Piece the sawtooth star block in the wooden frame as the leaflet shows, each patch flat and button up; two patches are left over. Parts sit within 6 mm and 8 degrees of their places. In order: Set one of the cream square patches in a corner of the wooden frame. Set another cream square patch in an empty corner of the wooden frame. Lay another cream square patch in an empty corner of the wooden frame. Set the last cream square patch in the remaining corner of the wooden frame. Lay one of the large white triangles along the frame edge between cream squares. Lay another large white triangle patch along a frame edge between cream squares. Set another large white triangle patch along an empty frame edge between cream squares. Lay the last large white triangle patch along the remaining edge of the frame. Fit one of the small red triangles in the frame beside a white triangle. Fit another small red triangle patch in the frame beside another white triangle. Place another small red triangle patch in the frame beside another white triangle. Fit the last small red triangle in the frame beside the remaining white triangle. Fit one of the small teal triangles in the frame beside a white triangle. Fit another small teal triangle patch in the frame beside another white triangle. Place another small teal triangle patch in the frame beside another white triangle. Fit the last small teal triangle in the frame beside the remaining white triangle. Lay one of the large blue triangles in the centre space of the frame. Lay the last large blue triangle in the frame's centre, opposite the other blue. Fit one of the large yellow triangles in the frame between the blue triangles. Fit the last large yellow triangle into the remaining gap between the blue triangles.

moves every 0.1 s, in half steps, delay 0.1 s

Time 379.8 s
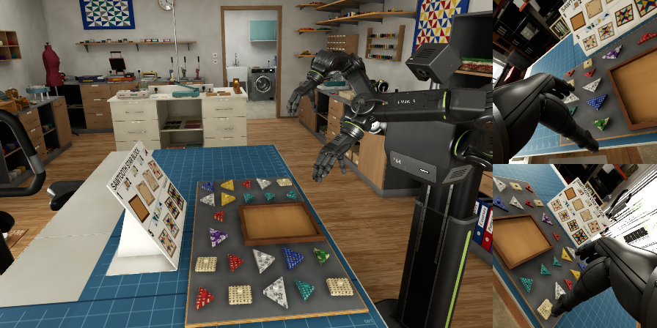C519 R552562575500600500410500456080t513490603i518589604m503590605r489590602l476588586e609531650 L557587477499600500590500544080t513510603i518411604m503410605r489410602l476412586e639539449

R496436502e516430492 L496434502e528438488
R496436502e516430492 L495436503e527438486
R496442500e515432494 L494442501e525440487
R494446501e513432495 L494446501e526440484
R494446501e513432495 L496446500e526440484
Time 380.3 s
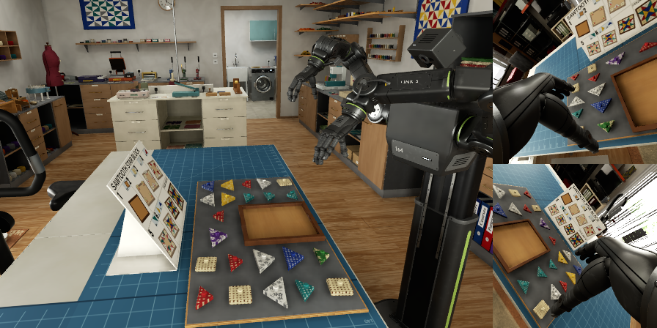C519 R552549575500600500410500456080t513490603i518589604m503590605r489590602l476588586e609518650 L557574477499600500590500544080t513510603i518411604m503410605r489410602l476412586e639525449

R495446503e513432495 L496446500e526440484
R496444502e515432494 L496444500e526438484
R496446502e515432494 L496446500e526440484
R496448502e515432494 L496446500e526440484
R496446500e515432494 L494446501e526440484
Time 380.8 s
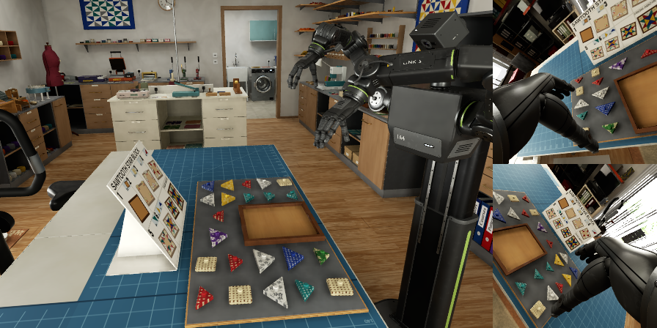C519 R552537575500600500410500456080t513490603i518589604m503590605r489590602l476588586e609506650 L557562477499600500590500544080t513510603i518411604m503410605r489410602l476412586e639514449

R496448500e515432494 L494446501e526440484
R496452500e516434496 L494452501e526442484
R495462503e514438497 L496462500e525446483
L496478500
hold
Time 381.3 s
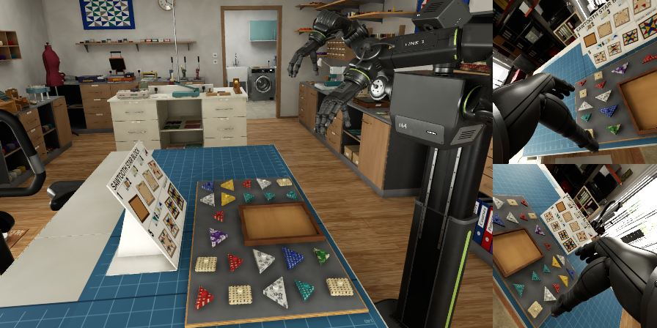C519 R552528575500600500410500456080t513490603i518589604m503590605r489590602l476588586e608498650 L557554477499600500590500544080t513510603i518411604m503410605r489410602l476412586e638505449

R496498500
hold
hold
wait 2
B505502495
B514506485
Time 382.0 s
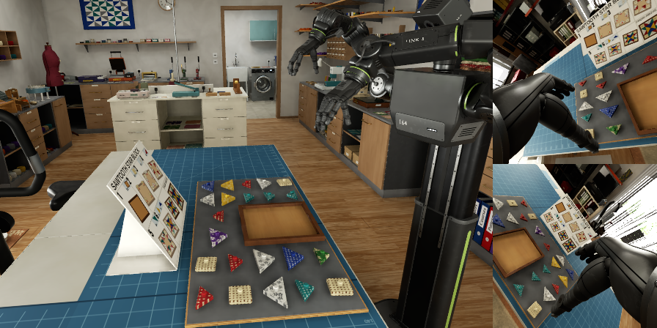C519 R552528575500600500410500456080t513490603i518589604m503590605r489590602l476588586e608495650 L557553477499600500590500544080t513510603i518411604m503410605r489410602l476412586e638503449

B526511472
B537515462
B545518454
B550519448
B553519445
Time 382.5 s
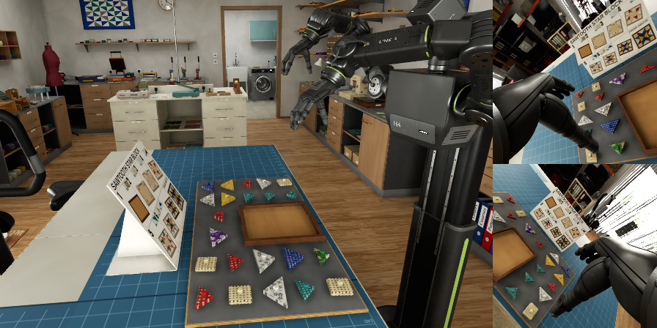C519 R541528575500600501405500469080t513490603i518589604m503590605r489590602l476588586e608494641 L533553478500600500595500532080t513510603i518411604m503410605r489410602l476412586e607503438

B552519447
B546518452
B538516460
B528512469
B517508481
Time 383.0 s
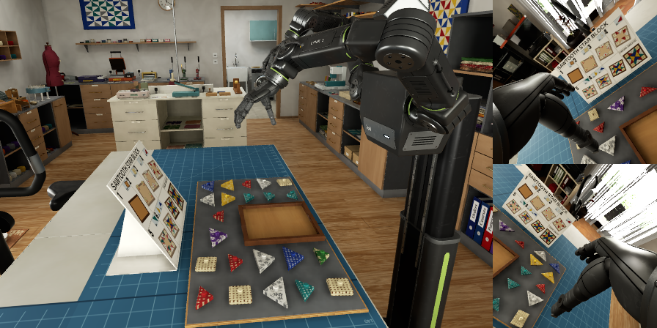C519 R528527579500600500401500486080t513490603i518589604m503590605r489590602l476588586e608495633 L503553485500600500599500514080t513510603i518411604m503410605r489410602l476412586e573502430

hold
hold
hold
hold
hold
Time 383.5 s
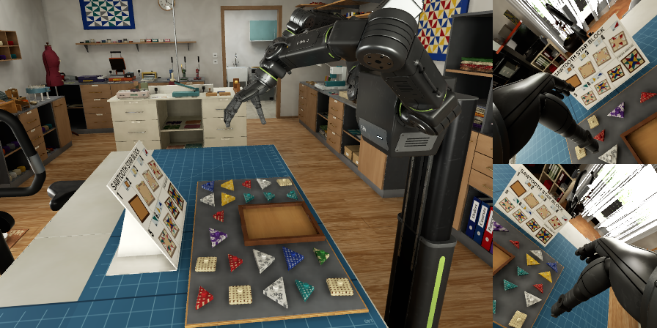C519 R527527581500600500401500488080t513490603i518589604m503590605r489590602l476588586e607494632 L500552487500600500599500512080t513510603i518411604m503410605r489410602l476412586e570502430

hold
hold
hold
hold
hold
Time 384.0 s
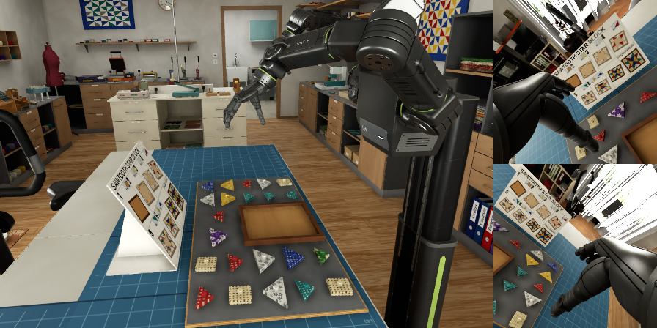C519 R525528580500600500401500488080t513490603i518589604m503590605r489590602l476588586e607494632 L498553487500600500599500512080t513510603i518411604m503410605r489410602l476412586e570503430

Lm500501500
Li498500500m500516499r500509501l500502501
Li497500500m500537488r500536496l502520506
Li496500500m501548468r502554473l505545497
Li497500500m502537463r502545457l506552474
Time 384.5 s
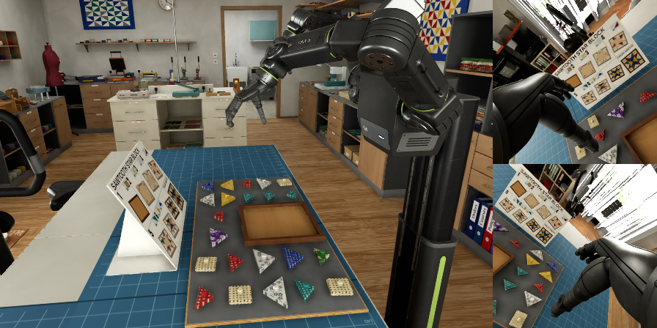C519 R526528581500600500401500488080t513490603i518589604m503590605r489590602l476588586e607494632 L499553487500600500599500512078t513510603i516411604m503427604r489422603l477417588e570503430

Li498500500m502517472r502522461l504534460
Lr501504479l502512467
L504502498m500501494l500501487
Lm500500496l501500498
Rm500498500 Lr500499497l500499498
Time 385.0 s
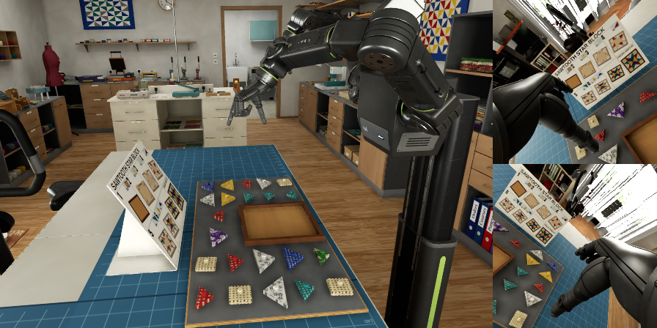C519 R526528581500600500401500488080t513490603i518589604m503590605r489590602l476588586e607494632 L499553487500600500599500512060t513511603i513411604m505463565r492467559l482468552e570503430

Ri498500500m500484499r500491501l500498501
Ri496500500m500463488r500464495l502480506 Lr500500498
Ri496500500m501453468r502446473l505455497 Lr500500499l500500499
Ri497500500m502463463r502455456l506448474
Rm502483472l504466460
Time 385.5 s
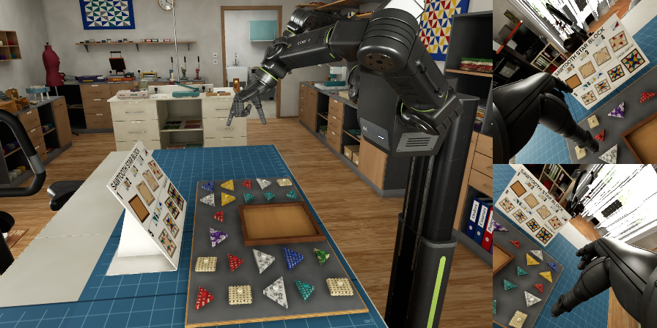C519 R526528581500600500401500488069t513490603i514589604m504554594r489555597l478567591e607494632 L499553487500600500599500512061t513511603i513411604m505463563r492466556l482467550e570503430

Rr501496480l502488467
Rm500499494l500499487
Rm500500496r500501495l500501495 Li500501500
R506510508t500506501i500495501 L500510496t500494501i500506501
R512522523500498500500t500511501i500489501 L494524489500502500500t500489501i500511501
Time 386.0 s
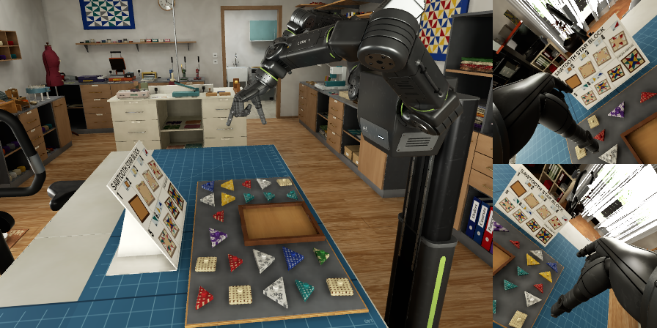C519 R526528581500600500401500488060t513489603i513589604m505537563r492533557l482532551e607495632 L499553487500600500599500512060t513511603i513412604m505463563r492466556l482467550e570503430

R522546552500496500500t500512501i500488501 L484554477500504500500t500488501i500515501
R534572584500494500500t500513500i500487500 L473586465500506500500t500487500i500514500
R542596602500492500500t500512500i500487500e545636578 L463612454500506500500t500488500i500513500e479554477
R543610604500488500500t500513500i500487500e564628559 L459628447500508500500t500487500i500512500e477560478
R543616595502488499500t500513500i500488500e584590526 L457634443500508500500t500487500i500507500e476564481
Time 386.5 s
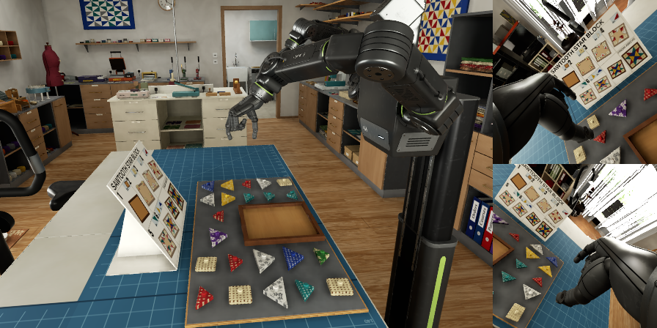C519 R531539594500600499401500485032t513508604i513569605m505537563r492534555l482533550e614515644 L494567481500600500600500509031t513492604i513432605m505463563r492466556l482467550e566511426

R541618587502488499500t500505500i500497500m500500499e592552504 L458636441501508502500i500505500e477568485
R540618576502488499500t500498500i500499500m500500499 L457638439501508502500t500501500
R536618569502488499500t500501500i500498500m499500500 L456638437501508502500t500497499i500508499m500500498r500500498l500500499
R532618562502490499500t500501500i500498500m500500501 L455638440499508503500t500501500i499500500m500500499r499500500l501500500e477594487
R528618553502490499500t500507499i500494499m500500499r500500499l500500499 L453638441498508501500t500495499i500503499r500500499
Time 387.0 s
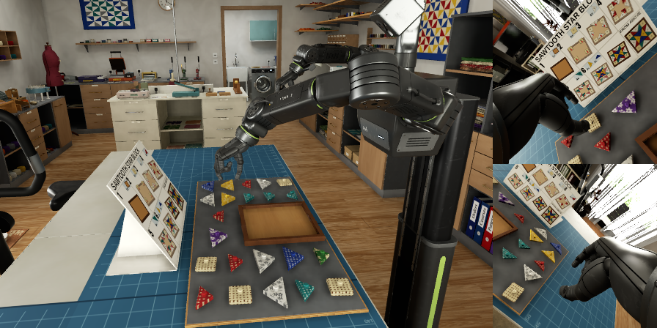C519 R537560610500600499403500477023t513514605i513562605m505537562r492534555l482533550e629522644 L486591471500600501600499503020t513484604i513440605m505463562r492466555l482467550e562523423

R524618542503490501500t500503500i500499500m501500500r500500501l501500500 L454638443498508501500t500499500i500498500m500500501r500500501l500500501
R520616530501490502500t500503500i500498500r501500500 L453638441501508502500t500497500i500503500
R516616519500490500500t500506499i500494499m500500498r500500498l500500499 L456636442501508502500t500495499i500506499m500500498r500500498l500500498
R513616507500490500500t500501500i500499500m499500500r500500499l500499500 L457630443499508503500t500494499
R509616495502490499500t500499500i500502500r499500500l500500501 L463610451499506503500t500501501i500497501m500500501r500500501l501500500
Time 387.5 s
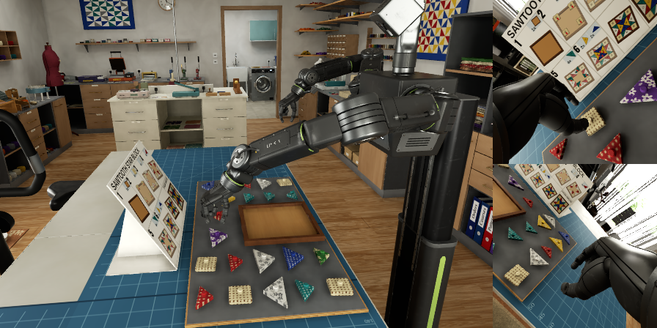C519 R541583618500600500404500470014t513520604i513558605m506537562r492534555l482533550e633524643 L476618460501600500600499498014t513480604i513443605m505463562r492466555l482467550e558542424

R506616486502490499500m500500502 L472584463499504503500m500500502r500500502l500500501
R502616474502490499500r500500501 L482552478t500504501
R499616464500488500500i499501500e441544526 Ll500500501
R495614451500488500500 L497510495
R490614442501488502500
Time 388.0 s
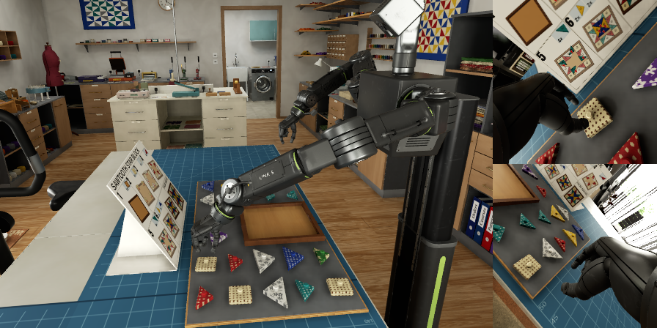C519 R541609615500600500407500463016t513519604i513560605m505537563r492534555l482533550e621531648 L470634453500600500600500494016t513481605i513441606m505463562r492466556l482467550e555554429

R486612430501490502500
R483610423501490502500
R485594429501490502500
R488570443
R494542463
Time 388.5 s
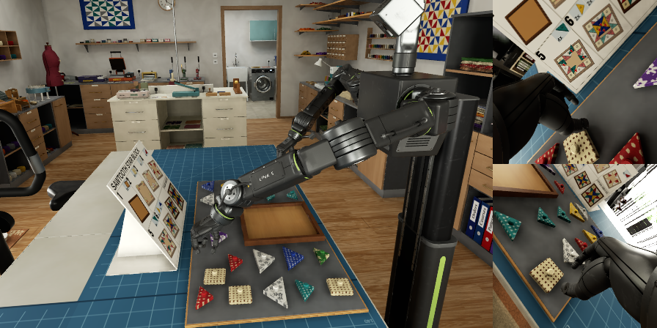C519 R538629603500600500410500457016t513519604i512560605m505537563r492534555l482533550e608543651 L470634453500600500600500495016t513481605i513441606m505463562r492466556l482467550e555554429

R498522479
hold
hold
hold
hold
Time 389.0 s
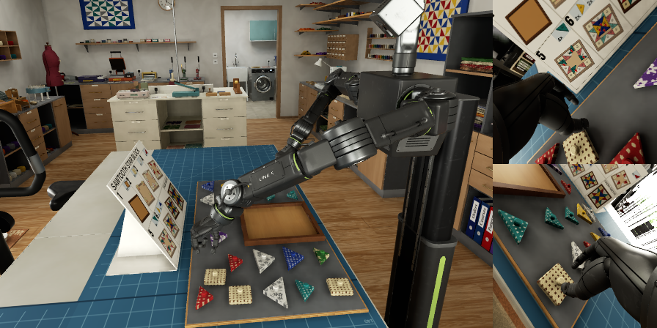C519 R537634599500600500410500456016t513519604i512560605m505537563r492534555l482533550e602547651 L470634452500600500600500495016t513481605i513441606m505463562r492466556l482467550e555554429

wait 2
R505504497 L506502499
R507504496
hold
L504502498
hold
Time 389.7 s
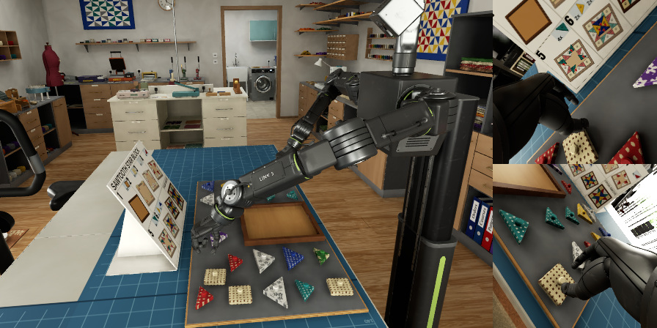C519 R537634599500600500410500456016t513519604i512560605m505537563r492534555l482533550e602547651 L471634452500600500600500495016t513481605i513441606m505463562r492466556l482467550e555554428

hold
L505500493
L520494469500502500500
L536492443
R503502496 L545498427
L545506427
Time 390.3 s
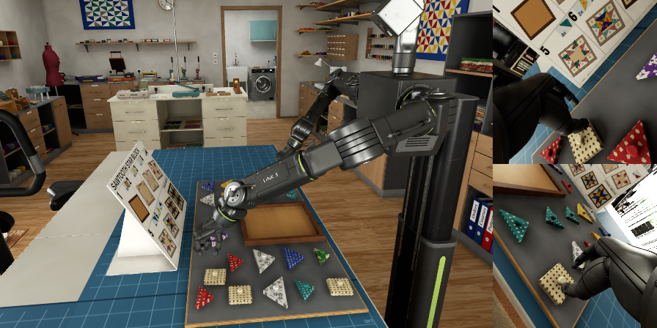C519 R537634599500600500410500456016t513519604i512560605m505537563r492534555l482533550e602547651 L474633446500600500600500494016t513481605i513441606m505463562r492466556l482467550e559553422

L533508447
hold
hold
hold
hold
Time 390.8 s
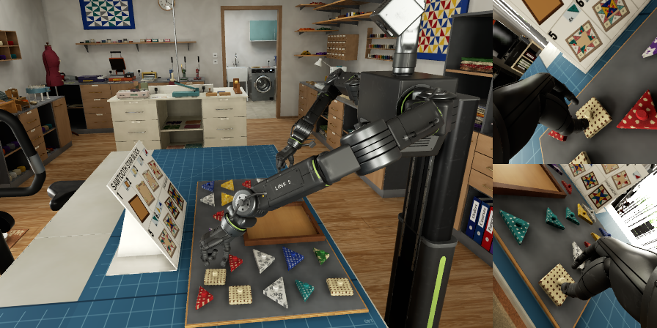C519 R537634598500600500410500456016t513519604i512560605m505537563r492534555l482533550e602547651 L478634439500600500600500494016t513481605i513441606m505463562r492466556l482467550e563553418

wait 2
L504506500
L503510501
L503514501
L503516501
L503516501
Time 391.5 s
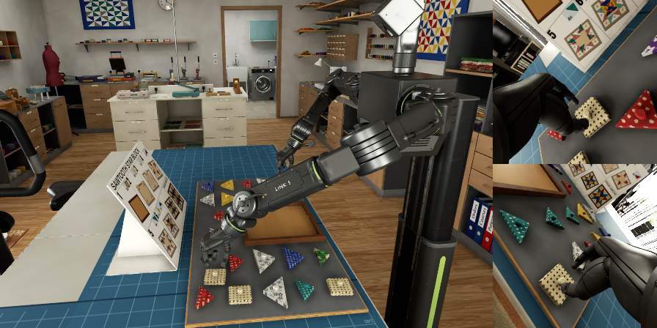C519 R537634598500600500410500456016t513519604i512560605m505537563r492534555l482533550e602547651 L478635439500600500600500494016t513481605i513441606m505463562r492466556l482467550e563554418

L503514501
L502514499
L502514499
L502516499
L503516501
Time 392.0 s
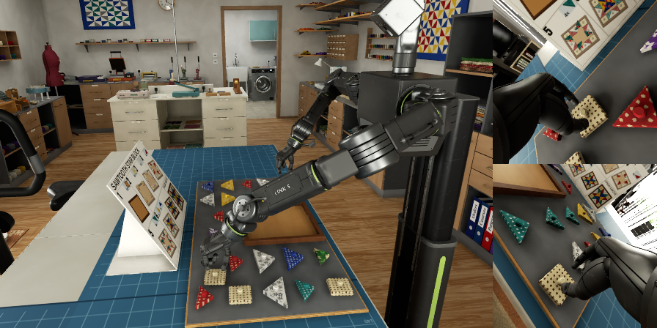C519 R537634598500600500410500456016t513519604i512560605m505537563r492534555l482533550e602547651 L478638439500600500600500494016t513481605i513441606m505463562r492466556l482467550e562556419

L503516501
L502514499
L502514499
L502516499
L503516501
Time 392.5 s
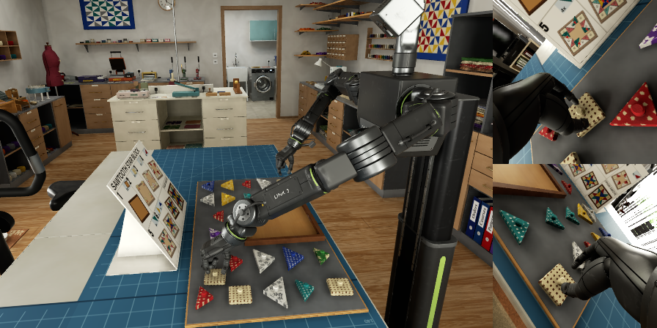C519 R537634598500600500410500456016t513519604i512560605m505537563r492534555l482533550e602547651 L478641439500600500600500494016t513481605i513441606m505463562r492466556l482467550e562557420

L502502499
hold
hold
hold
Li499499500
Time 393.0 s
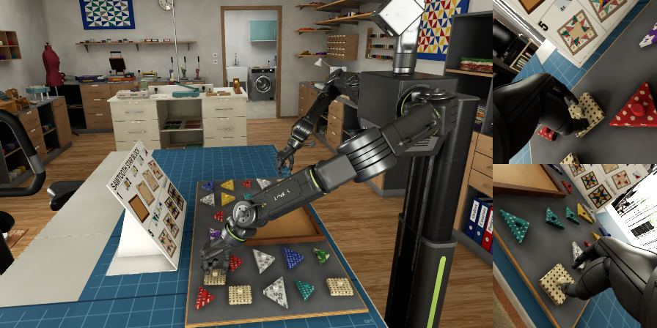C519 R537634598500600500410500456016t513519604i512560605m505537563r492534555l482533550e602547651 L478641439500600500600500494016t513481604i513441606m505463562r492466556l482467550e562558420

Lt500499500i499501500
L504502500t500495500i500505500
Li500506500
L504502500500498500500t500495500i501507500
Lt500496500i501507500
L504502500t500496500i501507500
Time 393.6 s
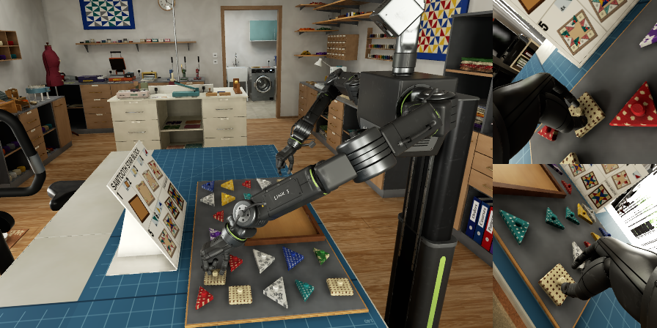C519 R537634598500600500410500456016t513519604i512560605m505537563r492534555l482533550e602547651 L478641439500600500600500494008t513476605i513446606m505463562r492466556l482467550e562557420

Lt500496500i501507500
Lt500496500i500502499
Lt500499500i500503499
Lt500495498i501509497m500500499r500500499l500500499
Lt500493497i502513496m500500497r500500497l500500498
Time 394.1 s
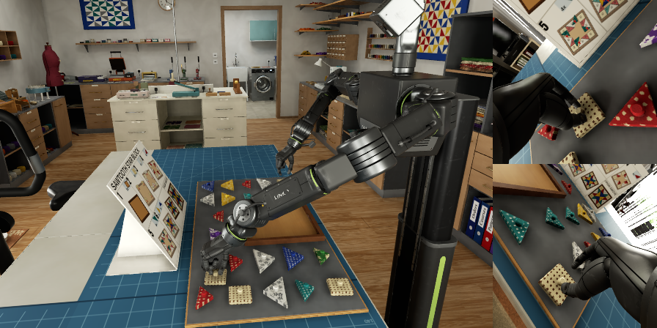C519 R537634598500600500410500456016t513519604i512560605m505537563r492534555l482533550e602547651 L478641439500600500600500495004t513473605i513449606m505463562r492466556l482467550e562557420

hold
Lm500500497l501500498
Lm500500497r500500498l501500498
L503486501r500500498
L503460501m500500497r500500498l500500498
L506442508
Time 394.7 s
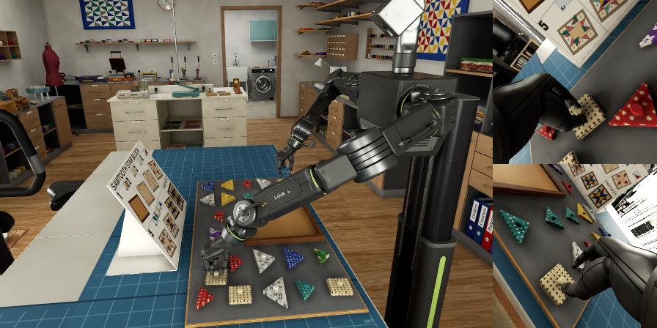C519 R537634598500600500410500456016t513519604i512560605m505537563r492534555l482533550e602547651 L479641439500600500600500495003t513474604i513452606m506463557r492466552l482467547e562557420

L514440518m500500498r500500498l500500498
L528452542500498500500
L542466568
L554478591500496500500
L561486604500494500500
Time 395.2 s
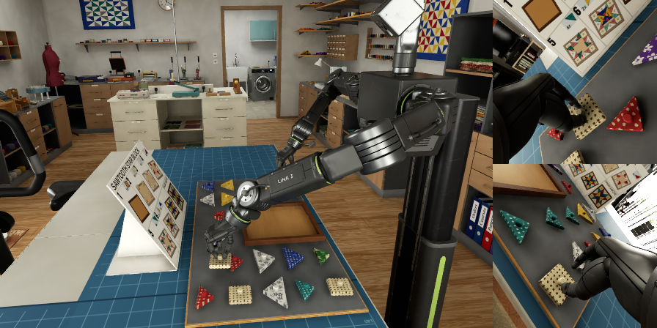C519 R537634598500600500410500456016t513519604i512560605m505537563r492534555l482533550e602547651 L483630447500600500600500495004t513474604i513452606m506463555r492467549l482467545e565551416

L563494609m500499499r500499499l500499499
L564498611500494500500
L564502611
L564504611500494500500
L563508609r500499499l500499500
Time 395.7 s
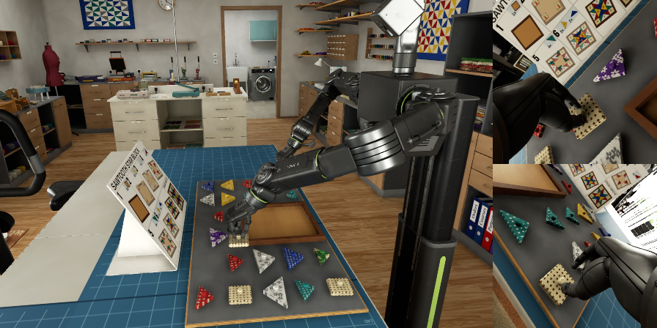C519 R537634598500600500410500456016t513519604i512560605m505537563r492534555l482533550e602547651 L495629469500600499600500499004t513474604i513452606m506462554r492466549l482466544e563554418

L563516605500494500500
L553520590
L541526566
L526522541
hold
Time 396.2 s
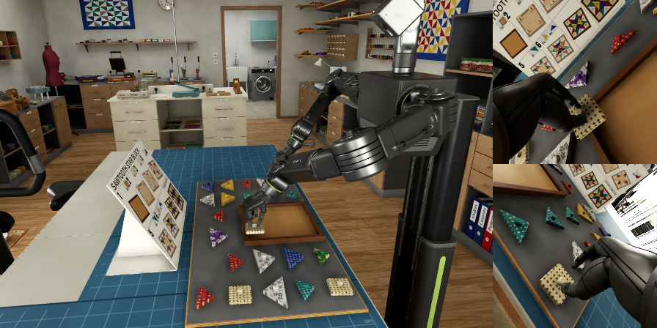C519 R537634598500600500410500456016t513519604i512560605m505537563r492534555l482533550e602547651 L504632486500600499600500502004t513474604i513452606m506462554r492465548l482465544e559559424

hold
hold
hold
hold
R504504500 L502504499501498502500
R505508502 L502508499502496504500
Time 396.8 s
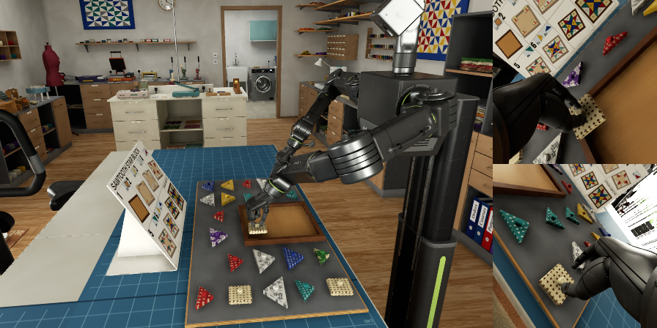C519 R537634598500600500410500456016t513519604i512560605m505537563r492534555l482533550e602547651 L506633489500600499600500502004t513474604i513452606m506462554r492465548l482465544e558561426

R506512503 L503512501502494504500
R505514502 L503516501502494504500
R505516502 L503516501
R504516500 L502518499
R504516500 L502518499
